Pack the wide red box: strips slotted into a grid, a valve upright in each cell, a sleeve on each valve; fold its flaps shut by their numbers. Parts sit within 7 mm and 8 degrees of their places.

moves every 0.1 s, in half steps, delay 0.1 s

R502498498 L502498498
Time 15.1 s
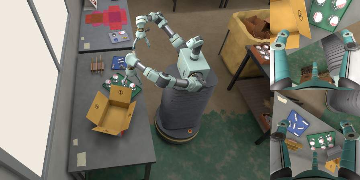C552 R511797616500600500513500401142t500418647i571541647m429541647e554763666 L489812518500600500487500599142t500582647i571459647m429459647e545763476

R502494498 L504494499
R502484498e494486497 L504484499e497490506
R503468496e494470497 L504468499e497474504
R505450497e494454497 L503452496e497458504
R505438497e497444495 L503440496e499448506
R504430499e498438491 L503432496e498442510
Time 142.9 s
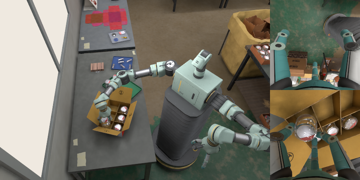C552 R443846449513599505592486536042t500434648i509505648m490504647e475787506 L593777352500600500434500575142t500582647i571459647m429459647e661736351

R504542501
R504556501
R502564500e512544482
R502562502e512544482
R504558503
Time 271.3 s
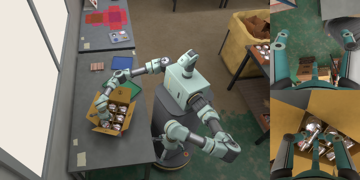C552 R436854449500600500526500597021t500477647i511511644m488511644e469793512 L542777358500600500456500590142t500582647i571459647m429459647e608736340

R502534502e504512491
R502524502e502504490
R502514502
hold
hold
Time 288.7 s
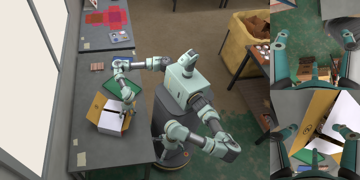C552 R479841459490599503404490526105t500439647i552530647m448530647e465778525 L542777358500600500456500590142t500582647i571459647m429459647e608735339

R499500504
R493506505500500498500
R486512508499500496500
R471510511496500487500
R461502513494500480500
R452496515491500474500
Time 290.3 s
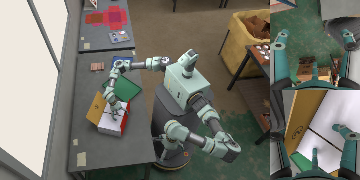C552 R465851463533594492409534524105t500439647i552530647m448530647e468788535 L542777358500600500456500590142t500582647i571459647m429459647e608735339

R439506519507500526500i500501500
R454506516508500530500
R467506512508500532500t500502500i501501500m500502499
R478506510506500530500
R484504507505500525500
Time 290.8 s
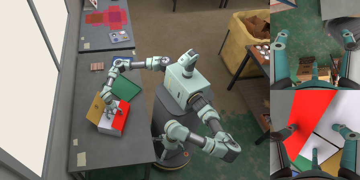C552 R453853466517598496405518525105t500438646i552529647m448530647e467784534 L542777358500600500456500590142t500582647i571459647m429459647e608735339

R491502504504500519500t500502500i501502500
R497502504504500513500m500499500
R500500502502500509500i500501500
Ri499499500
Rt500501501
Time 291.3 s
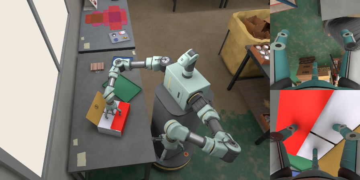C552 R450854467504600499403504525105t500440646i553531647m448530646e467784535 L542777358500600500456500590142t500582647i571459647m429459647e608735339

hold
hold
Rt500499500
hold
R502498500
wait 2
R502490500t500508499i493496500m508495500
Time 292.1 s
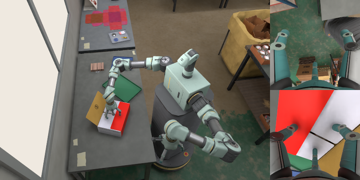C552 R450854467503600499403503525104t500440647i552530647m448530646e467783535 L542777358500600500456500590142t500582647i571459647m429459647e608735339

R502480500t500512499i489494500m512493500
R500460502500502500500i489494500m511494501
R497444504500506500500t500506500i490494500m511494500
R491434504500518500500t500504500i491495500m504498500
R484434507502528500500t500507500i496497500m504498500
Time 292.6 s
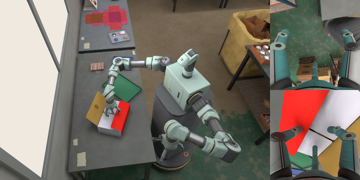C552 R449848467503600499404503527075t500452646i539523647m462522647e467780535 L542777358500600500456500590142t500582647i571459647m429459647e608735339

R474440509502538500500t500504500i497498500m503498500
R465444512502542500500t500504500i498499500m503498500e497482493
R459450512502546502500t500505500i493496499m507496499e499484496
R455452514502546502500t500519496i477487492m523487493
R452454515502546502500t500503500i496497499m504497499
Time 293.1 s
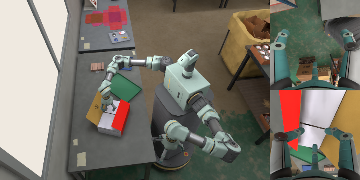C552 R443836469502600500415502553059t500461646i531518646m468518646e466775535 L542777358500600500456500590142t500582647i571459647m429459647e608736340

R452458517502546500500t500496501i507504502m493504502
R452462517502546502500
R450462517500546502500
R448464516500544502500
R446466518500544502500
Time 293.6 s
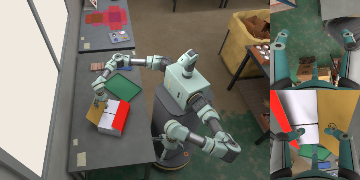C552 R432828471501600500438501578062t500461646i533519647m466519647e466770534 L542777358500600500456500590142t500582647i571459647m429459647e608736340

R446472518502544502500
R444482518502544502500
R448502516502542502500
R454524516502536502500
R471546511500524502500
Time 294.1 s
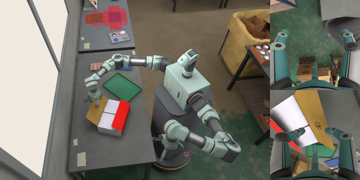C552 R420824474500600500466500594062t500461646i534519647m466520647e465767529 L542777358500600500456500590142t500582647i571459647m429459647e608736340

R486556508
R497552504
R502538502
R504520503
R504508503500500500500
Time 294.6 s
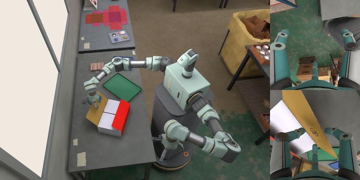C552 R417835475500600500473500596062t500461646i534519647m466520647e465773527 L542777358500600500456500590142t500582647i571459647m429459647e608736340

hold
hold
hold
R511500498
R521502496500500502500
R538494491501500506500
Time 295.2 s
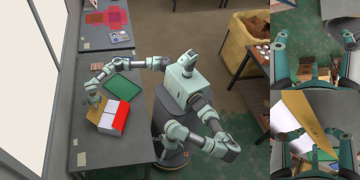C552 R417836475500600500473500596062t500461646i534519647m466520647e465774527 L542777358500600500456500590142t500582647i571459647m429459647e608736340

R555482488502500509500
R568470485504500511500e504498529
R579468483504500513500
R583476480503500515500
R586486478503500515500
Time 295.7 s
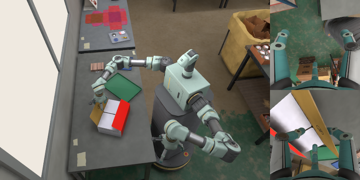C552 R430832472493600502473496596063t500461646i534520647m466520647e466774534 L542777358500600500456500590142t500582647i571459647m429459647e608736340

R586498478505500515500
R585512480505500517500
R583524480505500517500
R579536481505500517500
R573546482504500513500
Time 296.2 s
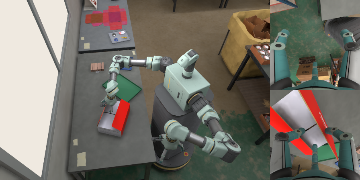C552 R447834468480598505475489596063t500461646i534520647m466520647e466775535 L542777358500600500456500590142t500582647i571459647m429459647e608736340

R566554484502500511500
R558560487501500504500e500534478
R549562489500500498500e501534482
R536556495496500489500e503532493
R525548497494500480500e506534503
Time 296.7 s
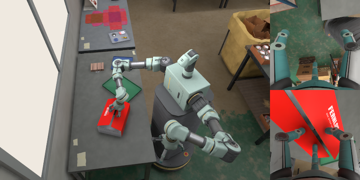C552 R459846464475597507475487596063t500461646i534520647m466520647e466781530 L542777358500600500456500590142t500582647i571459647m429459647e608736340

R514536501493500474500e507536516
R506524501491500472500e507530516
R502516502493500474500e506524513
R500510502492500478500
R500504502495500483500
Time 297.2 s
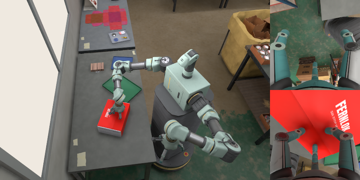C552 R462853464493600502474496596063t500461646i534520647m466520647e467787532 L542777358500600500456500590142t500582647i571459647m429459647e608736340

R500502502496500489500
R502500502497500493500
hold
hold
hold
